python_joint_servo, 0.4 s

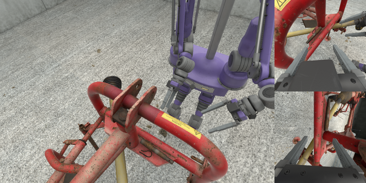R joints -30 -2 148 -37 43 136, 365 -49 903, 76 1 -64, 64 -1 76, 80. L joints 24 -8 124 54 74 -85, 378 161 987, 50 -60 -63, -77 -64 0, 80. Torso joints 296. Camera 778 143 1622, -45 -42 -79, -59 80 -8
right.servo_j([-0.518, -0.039, 2.584, -0.646, 0.749, 2.382])
right.gripper.move(0.080)
left.servo_j([0.415, -0.140, 2.162, 0.944, 1.286, -1.481])
left.gripper.move(0.080)
torso.move(0.296)

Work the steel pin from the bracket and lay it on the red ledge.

right.servo_j([-0.518, -0.030, 2.593, -0.647, 0.750, 2.382])
